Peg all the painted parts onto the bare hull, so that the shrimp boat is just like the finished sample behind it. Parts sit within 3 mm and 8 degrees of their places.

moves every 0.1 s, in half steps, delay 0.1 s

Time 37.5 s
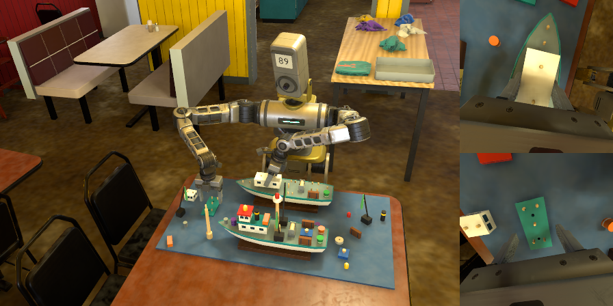C533 R463794604500600500596500471076e434722668 L526776613467594509527500596056e608700584

hold
hold
hold
L500498502
L500496502
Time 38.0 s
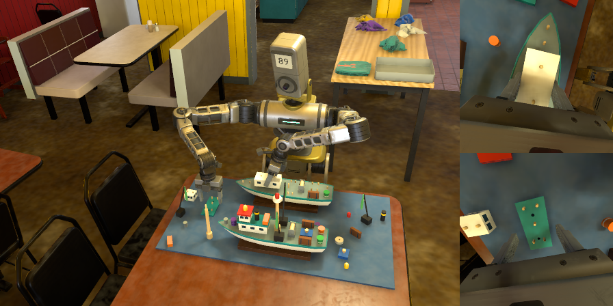C533 R463794604500600500596500471076e434722668 L526776613467594509527500596056e608701584

L500496502
L502498502
hold
hold
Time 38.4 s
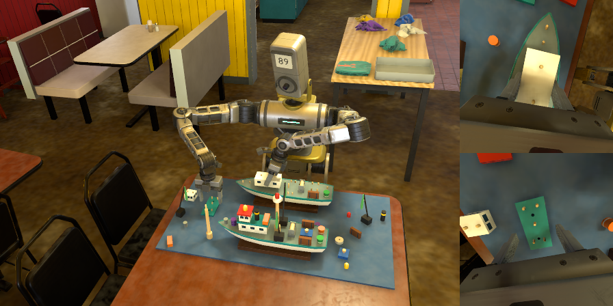C533 R463794604500600500596500471076e434722668 L526776613467594509527500596056e608700584

hold
L500502500
L498506500
L498510500
L500512500
L500512500
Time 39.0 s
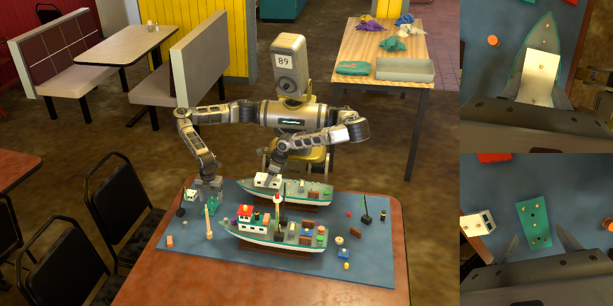C533 R463794604500600500596500471076e434722668 L526777613467594509527500596056e608701584

L500510502
L500506500
hold
hold
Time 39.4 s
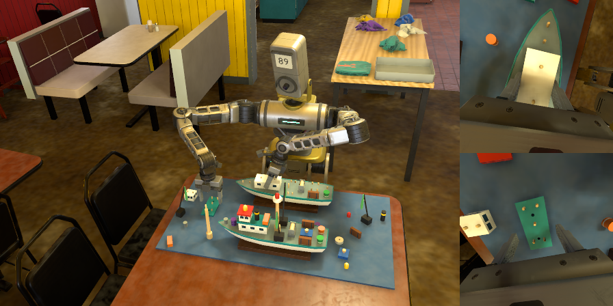C533 R463794604500600500596500471076e434722668 L526779613467594509527500596056e607702584

R500516500 L500504500500500500514
R500532500
R500538500
R500532500
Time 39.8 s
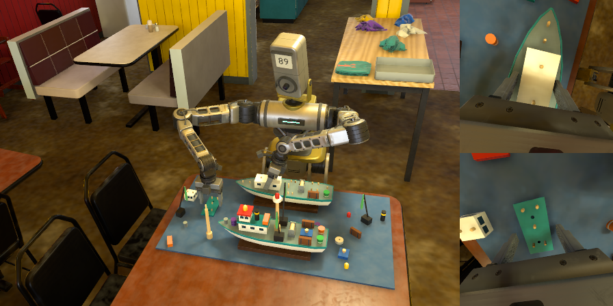C533 R463798604500600500596500471076e435723668 L526780613466594509527500596070e607702584

R500518502
R498506500
hold
R500500500
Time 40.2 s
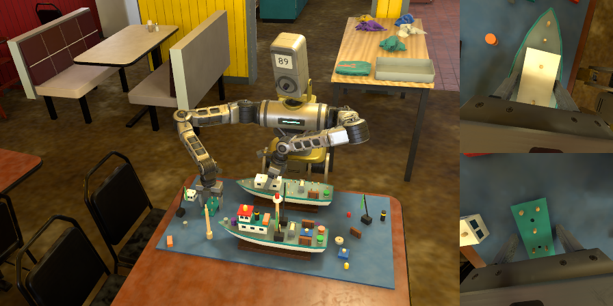C533 R463801604500600500596500471076e435725667 L526780613466594509527500596070e607702584

R500500500500500500460
R500500500500500500460
R500500500500500500460
R500500500500500500490
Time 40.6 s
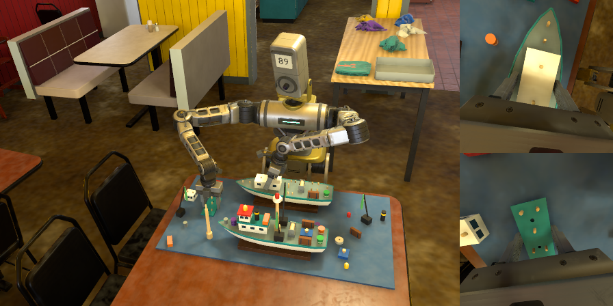C533 R463801604500600500596500471057e435725667 L526780613466594509527500596070e607702584

R502494500500500500490 L502494500
R506468502500504500490 L512466497
R514440503500512500500 L521434492
R528430504500522500500 L529416484500502496500
R539436505500532500500 L532418471500502494500
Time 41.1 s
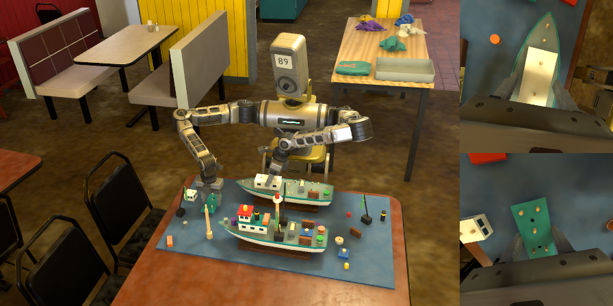C533 R464797604500600500595500469057e434723668 L528775613466594509527500596070e612699585

R545446507500536500500 L542444447497502492500
R547454506500536500500e507476485 L556474423497504492500e561504505
R547458506502536500500e507472483 L563490411497504492500
R545460507502538500500 L565496409497502490500
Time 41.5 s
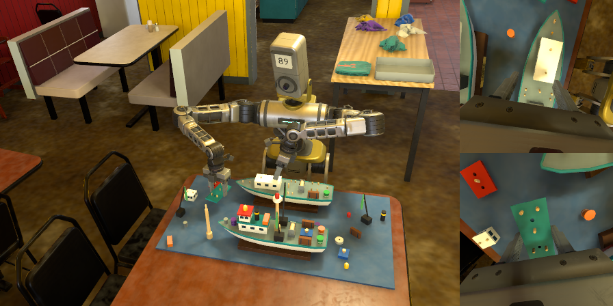C533 R474783605500600499583500445057e435719666 L538760601471595509529500596070e624697586

R545462507500538500500 L565500409497502488500
R545466507500538498500 L565502409497504488500
R545468507500538498500 L565506411495504490500
R545470507500536500500 L565512411495504490500
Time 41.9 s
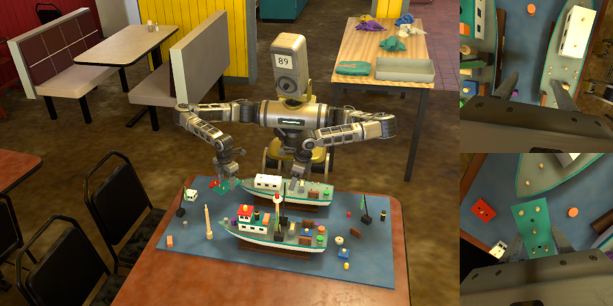C533 R483774607500600500565500424057e437714662 L552759581479597507531500595070e635701587

R547470506500536500500 L563518411495502488500e518510503
R549472508500538500500 L563522411495502488500
R549476508500538500500 L563526411495504488500
R551478506500536500500 L561532413497504490500
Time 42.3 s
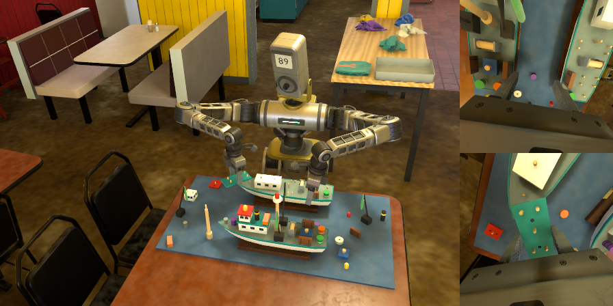C533 R494768608499600500541500409057e440709656 L565763562486599505533500594070e639704587

R553480506500536498500 L562536415497504490500
R553482508500538498500e526470472 L562538415495504490500
R557484510500538500500 L558542417495502490500
R561488509500538500500 L556550419495502490500
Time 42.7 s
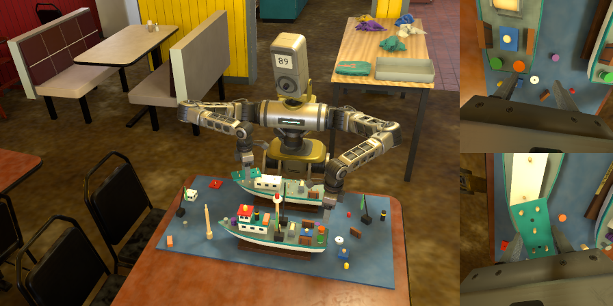C533 R505764610500600500515500401057e445704650 L579770543493600503536499593070e639709586

R563492509500536498500 L551564428495502492500
R565498509500536498500 L542572441496502494500
R565512509500534500500 L523572462496502496500
R559528507500530500500 L511562483
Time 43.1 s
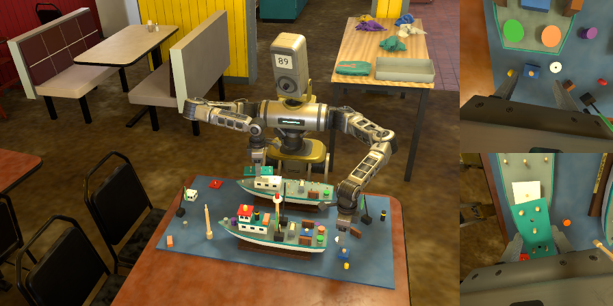C533 R517762612500600500491500400057e453698641 L589781529499600501537499593070e635717583

R537536505500520498500 L502538496
R514536503 Le496498498
R502524502
L498498500500500500500
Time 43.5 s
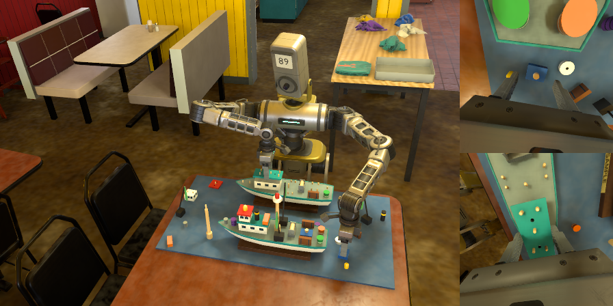C533 R527769613500600500472500404057e460699634 L591792525500600500538500592070e633721582

hold
hold
hold
R498502500
R498504498500500502500
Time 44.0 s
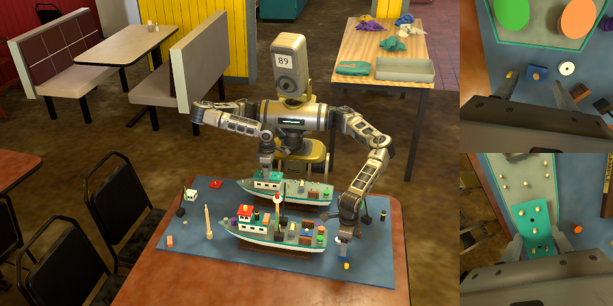C533 R527770613500600500473500404057e460699634 L591792525500600500538500592070e633721582

R500508500
R500510500
R500510500
R500510500
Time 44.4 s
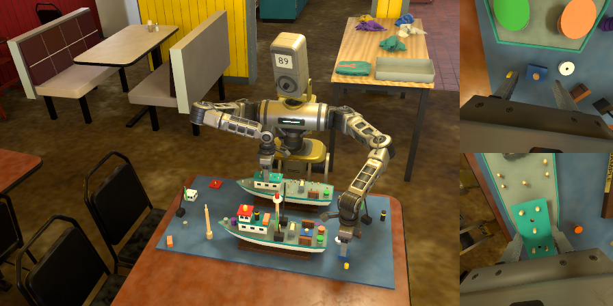C533 R527772613499600500473500404057e460700633 L591792525500600500538500592070e633721582

R500510500
R500508500
hold
L500500500
hold
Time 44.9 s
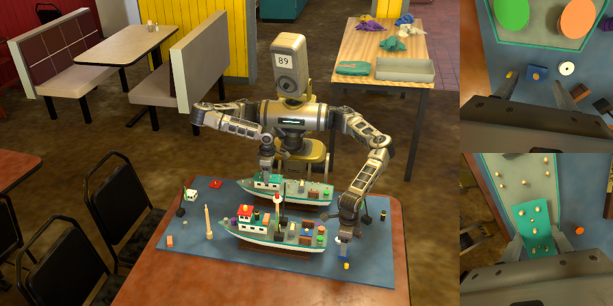C533 R527773613499600500473500404057e460700632 L591792525500600500538500592070e633721582

R500500500
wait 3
R500500500500500500515 L500522500500500500493
L498544500
L498548500
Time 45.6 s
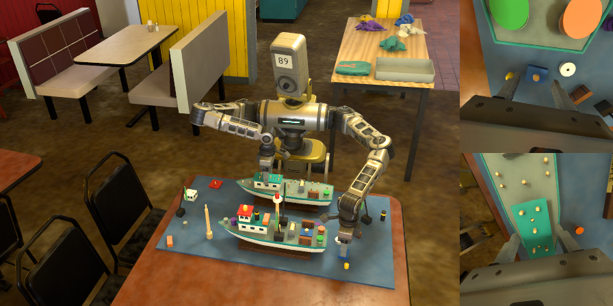C533 R527773613499600500473500404072e460700632 L591795525500600500538500592063e633721582

L500534498
L500518500
L500506500500502500500
hold
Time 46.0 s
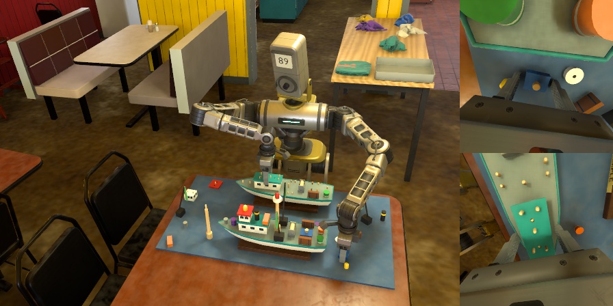C533 R527773613499600500473500404072e460700632 L591801525500600500538500592063e631725581

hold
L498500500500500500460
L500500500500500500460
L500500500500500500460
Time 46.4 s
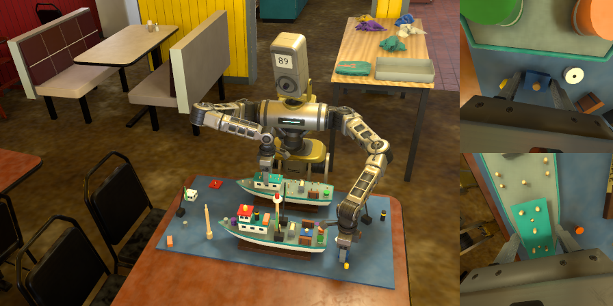C533 R527773613499600500473500404072e460700632 L591801525500600500539500592060e631725581

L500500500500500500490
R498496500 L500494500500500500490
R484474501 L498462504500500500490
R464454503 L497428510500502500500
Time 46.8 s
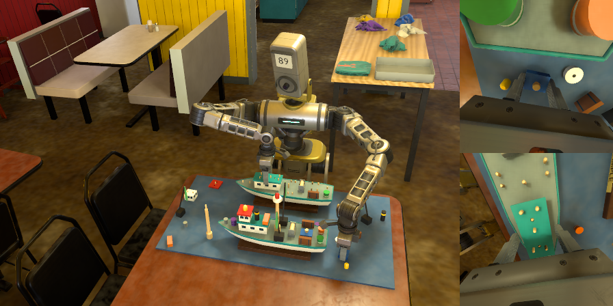C533 R526772613499600500473500404072e460700633 L591800525500600500539500592043e631725581

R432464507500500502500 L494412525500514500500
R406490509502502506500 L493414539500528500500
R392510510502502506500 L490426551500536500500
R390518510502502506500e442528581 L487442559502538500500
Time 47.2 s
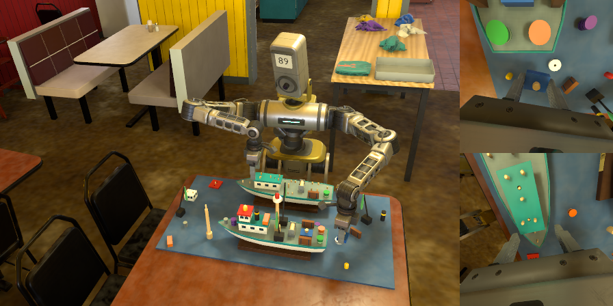C533 R510766614497600500472500404072e450701644 L589782532500600499551501586044e637716583

R390520510503502508500e452530578 L485456563502538500500
R392520508503504508500e458532577 L485464565502538500500
R392522508501504508500e466534577 L487470565500538500500
R392520508501504508500 L485476563500538500500e519480515
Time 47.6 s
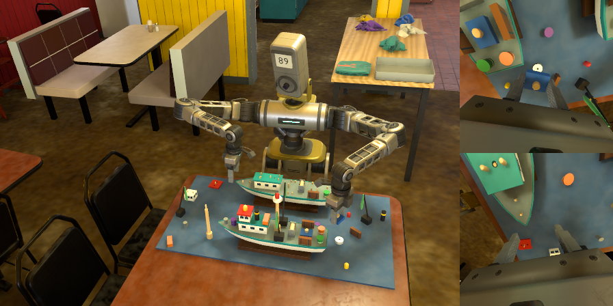C533 R490770616494600502470500405072e439708662 L587773544500600500571500570043e644711587

R392520508503502508500 L485480563502538500500
R390520508503502508500 L485484565502538500500
R390520508503504508500 L485488565502538500500
R392522508503504508500 L485492565500538500500
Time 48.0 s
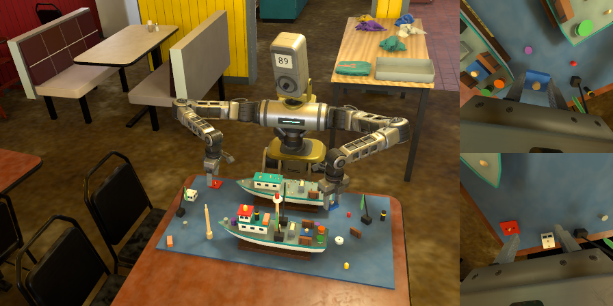C533 R463775619488599504468500405072e434715677 L583768560500600500590500544043e648707590

R398534508503502508500 L485494565500540500500
R408544509 L485498567502540500500
R434552507500500504500 L485504569502538500500
R464554505 L483508571500538500500e498492502
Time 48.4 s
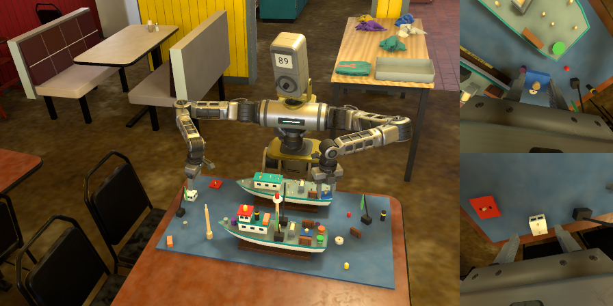C533 R443783621485599506466500406072e433721687 L580768574500600500599500515043e650707591

R488534501 L484510573500538500500
L482512578502538500500
R500500498 L482520580502538500500
L484528573502534500500
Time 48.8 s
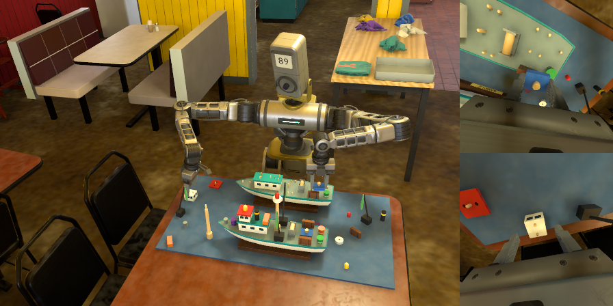C533 R440789622484599506467500406072e433723688 L577770591500600500599500486043e649706591

L490534549500522500500
L496536520500510500500
L498524504
L500508500
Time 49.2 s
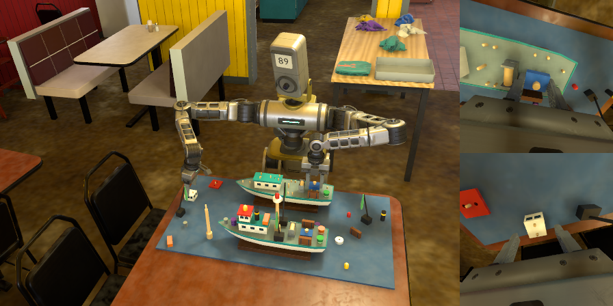C533 R440789622484599506467500406072e433723688 L575777599501600500596499472043e645708588

hold
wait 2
L500502498502498502500
hold
L502506498
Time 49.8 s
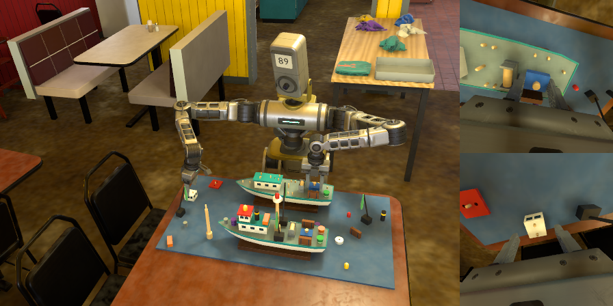C533 R440789622484599506467500406072e433723688 L575778599500600500596500473043e645709588

L500510500e498500498
L500512500e496498498
L500512500
L500512500
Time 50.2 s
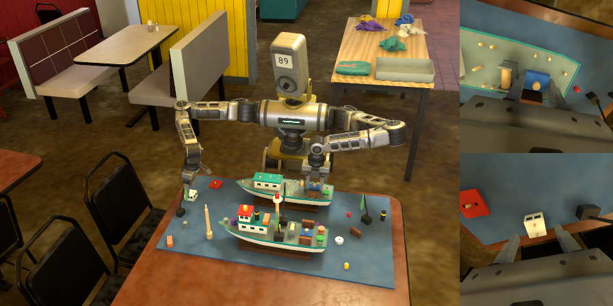C533 R440789622484599506467500406072e433723688 L575780599500600501596501473043e645709588

L500510500
L500508500
L500506500
hold
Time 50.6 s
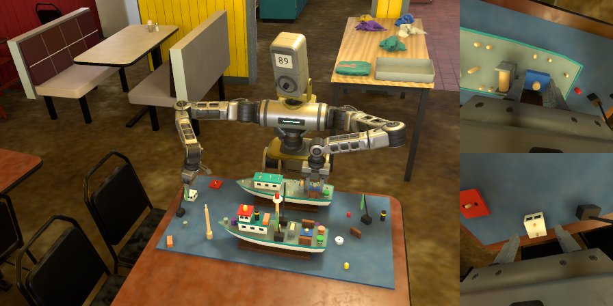C533 R440789622484599506467500406072e433723688 L575781599500600501596501473043e645710588

hold
L500500500500500500500
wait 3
R498516502500502500488 L500500500500500500510
R496532502
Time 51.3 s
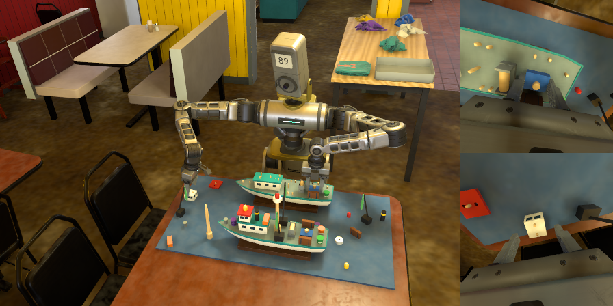C533 R440789622484599506467500406072e433723688 L575781599499600500596501473043e645710588

R494538502500500500500
R496530500
R498518502
hold
